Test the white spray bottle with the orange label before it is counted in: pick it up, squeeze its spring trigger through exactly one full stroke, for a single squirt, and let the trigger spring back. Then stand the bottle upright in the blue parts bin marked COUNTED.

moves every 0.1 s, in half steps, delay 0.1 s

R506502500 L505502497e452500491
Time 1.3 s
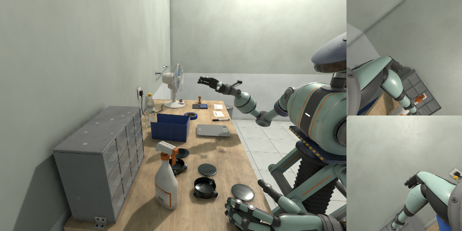C523 R548558502439493421431456558096t515488623i521606624m504606625r487607622e661626535 L541580325443499582582507557096t515512623i521394624m504394625r487393622e666623292

R503500500494496500500t500503501i500497501m500496500r500496500
R495502496487492500500t500507501i500493501m500493500r500493500
R488502490480486499500t500510501i500490501m500490500r500490500
R480502483474480496500t500511500i500490500m500489500r500490500
R477502481470478495500t500508500m500495500r500494500e433494496
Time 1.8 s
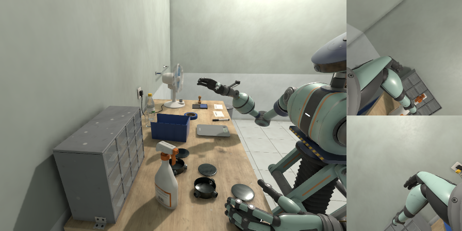C523 R545557500446483417425464556082t515498624i521595626m504596625r488596622e658626535 L540580325443498582582506557096t515512623i521394624m504394625r487393622e666624293

R477502481467478496500t500512501i500494501m500496500r500494500e429502487
R478502479467476493500t500502500i500499500r500499500e429506482
R479502482467476493500t500501500m500499500r500497500
R479502482468478491500t501514499i500492500m500496500
R480502483468478488500t500499500i500500499m500498500
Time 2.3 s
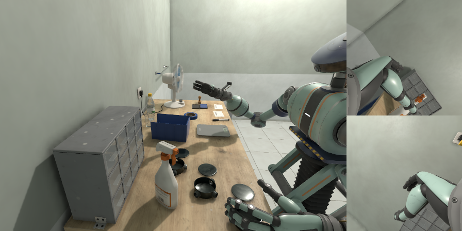C523 R539557495462461416412485546067t515508625i521589626m504592625r488591622e649628532 L540580325443498582582506557096t515512623i521394624m504394625r487393622e666624293

R485502484469478487500t500502500i500498500m500498500
R486502486468480486500t499492500i500503500
R488502487468482486500 L507502495
R488502490469480484500
R491502492470480483500
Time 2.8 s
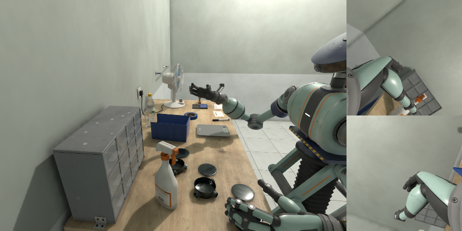C523 R534557491472443423405508529069t515505625i521589626m504590625r488590622e643629529 L541580325443498582582506557096t515512623i521394624m504394625r487393622e666624293

R494502492471482481500
R495502493473484480500
R497500495471484478500
R500500494471484478500
R500500494471484478500
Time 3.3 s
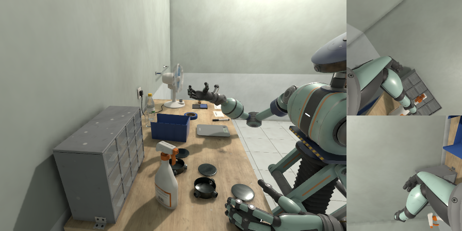C523 R531557489472429435405531507069t515505625i521589626m504590625r488590622e642625533 L541580325443498582582506557096t515512623i521394624m504394625r487393622e666624293

R500498494471484478500
R501498496473484477500
R502498494474486475500
R501498493472486474500e468458520
R501496490472486474500e462474505
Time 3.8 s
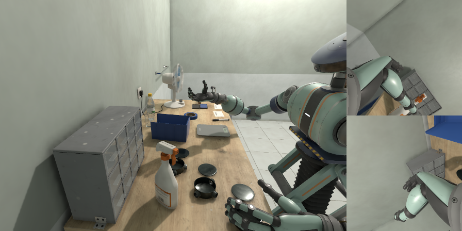C523 R529557488465421449415549483069t515505625i521589626m504590625r488590622e644613542 L541580325443498582582506557096t515512623i521394624m504394625r487393622e666624293

R500496487472486474500e453510478
R499496483471488473500e446534459
R496498480471490470500
R495498478472490471500
R495498475471490473500
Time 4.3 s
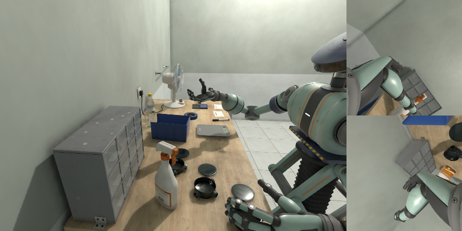C523 R527556485451421463430561463069t515505625i521589626m504590625r488590622e641616539 L540580325443498582582506557096t515512623i521394624m504394625r487393622e666624293

R491496471471490473500
R486498467472490471500
R484498463472492471500
R481498458472494471500
R480498452473496470500
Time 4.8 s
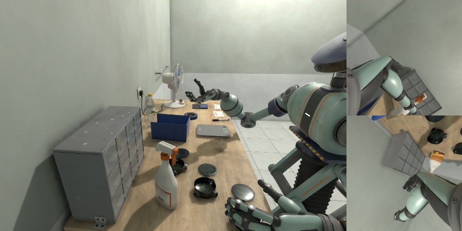C523 R521556477432430479452564440069t515505625i521589626m504590625r488590622e627626524 L541580325443498582582506557096t515512623i521394624m504394625r487393622e666624293

R478498445473496470500
R478500439473498470500
R475500437473500470500
R476502432473502470500
R476502427473504470500e430486412
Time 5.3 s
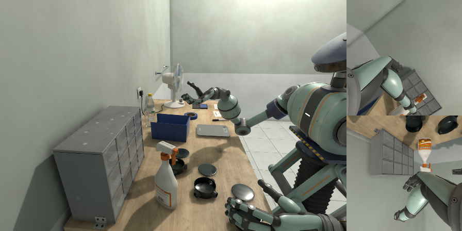C523 R514556464417445492468559426069t515505625i521589626m504590625r488590622e614628509 L540580325443498582582506557096t515512623i521394624m504394625r487393622e666624293

R477504422473506470500e437476423
R478502421473506470500e441464440
R479504419473508470500e445456453
R479506419473510470500e447452458
R482506416475510471500e449450454
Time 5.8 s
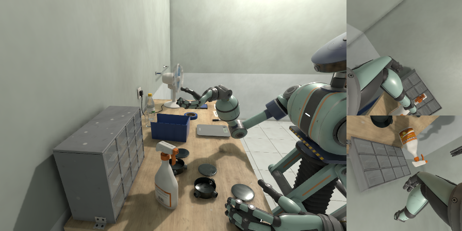C523 R506558443404473510478545414069t515505625i521589626m504590625r488590622e598621489 L541580325443498582582506557096t515512623i521394624m504394625r487393622e666624293

R485506416475510471500e452446454
R486506415475512471500e454440458
R486506415475514471500e450418484
R487508416475514474500e450400500
R486508420475516474500e457402489
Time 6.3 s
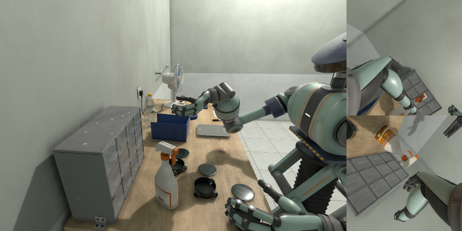C523 R501561423403499523478532408069t515505625i521589626m504590625r488590622e588608481 L541580325443498582582506557096t515512623i521394624m504394625r487393622e666624293

R488510422475516474500e466416463
R490510416472516474500e473426443
R492510414472518474500e480432431
R493510415474518475500e485432425
R493510418474518478500e491432424
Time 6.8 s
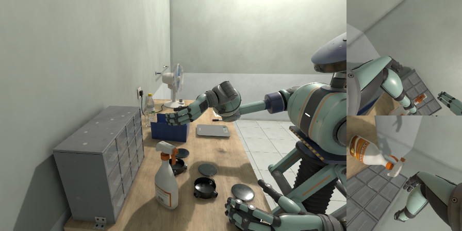C523 R498565402411528536468517407069t515505625i521589626m504590625r488590622e580587472 L541580325443498582582506557096t515512623i521394624m504394625r487393622e666624293

R495510420474520478500e499432421
R495512420473520477500e506430413
R495510420474520478500e514432407
R497510432477516481500e520438412
R501508446480512486500e522450427
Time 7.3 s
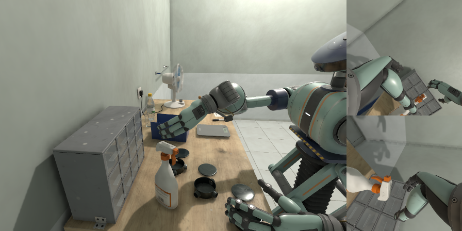C523 R495569380428556542451503413069t515505625i521589626m504590625r488590622e581566449 L541580325443498582582506557096t515512623i521394624m504394625r487393622e666624293

R506504468488506492500e518472447
R507500485494502498500e512484461
hold
hold
R511500499
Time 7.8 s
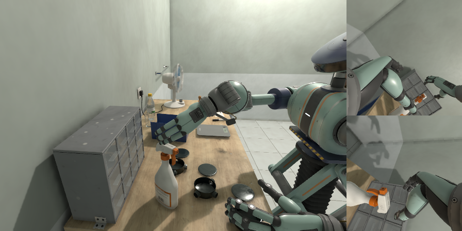C523 R495570376432561542448500415069t515505625i521589626m504590625r488590622e582562444 L541580325443498582582506557096t515512623i521394624m504394625r487393622e666624293

hold
R511502499t500501500i500499500m500498500r500498500
R508518506t500504500i500496500m500495500r500495500e502504491
R503538515m500495500e498506509
R496556523t500504500i500496500m500495500r500495500e494512513
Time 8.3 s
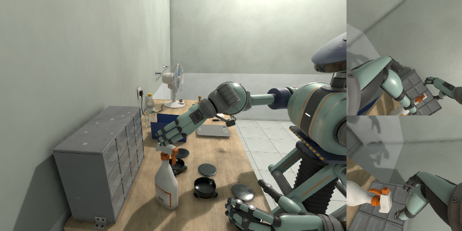C523 R494574378432560541448500414063t515508625i521586626m504586625r488586622e581563448 L541580325443498582582506557096t515512623i521394624m504394625r487393622e666624293

R491564523t500503500i500496500m500495500r500495500e496520507
R490556518t500503500i500496500m500495500r500495500
R495538512t500504500i500496500m500495500r500495500
R503518503i500495500m500495500r500495500
Rt500504500i500495500m500495500r500495500
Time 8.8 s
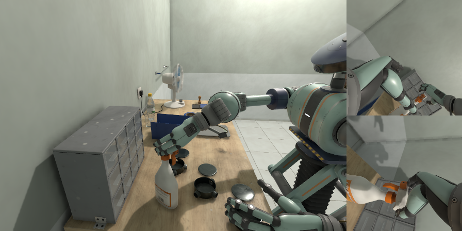C523 R491585382432560541448500414051t515513625i521580626m504578625r488579622e580567453 L540580325443498582582506557096t515512623i521394624m504394625r487393622e666624293

Rt500504500i500495500m500495500r500495500
Rt500504500i500494500m500495500r500495500
Rt500504500i500494500m500495500r500495500
Rt500505500i500494500m500495500r500495500
Rt500505500i500494500m500495500r500495500
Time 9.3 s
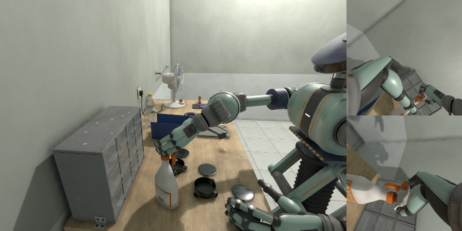C523 R491586382432560541448500414039t515518625i521572626m504571625r488571622e580567453 L540580325443498582582506557096t515512623i521394624m504394625r487393622e666624293

Rt500505500i500494500m500495500r500495500
Rt500505500i500494500m500495500r500495500
Rt500506500i500494500m500495500r500495500
Rt500506500i500494500m500495500r500495500
Rt500506500i500499500m500495500r500495500
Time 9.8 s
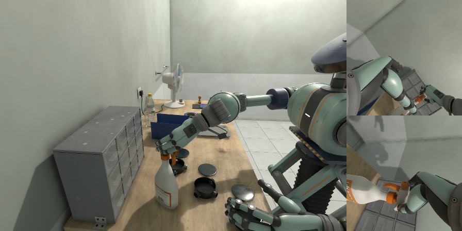C523 R491585382432560541448500414022t515526625i521564626m504563626r488563622e580567453 L540580325443498582582506557096t515512623i521394624m504394625r487393622e666624293

Rt500501500m500495500r500495500
Rt501511497i500491497m500497498r500494500
Rt502526491i499482494m500493496
Rt504540482i499475490m500489494
Rt505541480i499474488m500488494
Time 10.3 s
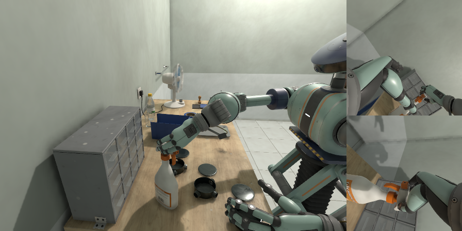C523 R491585382432560541448500414018t515529624i522563626m504561625r488556622e580567453 L540580325443498582582506557096t515512623i521394624m504394625r487393622e666624293

Ri498473488m501487494r500499500
hold
Rt505539481
Ri501472488
hold
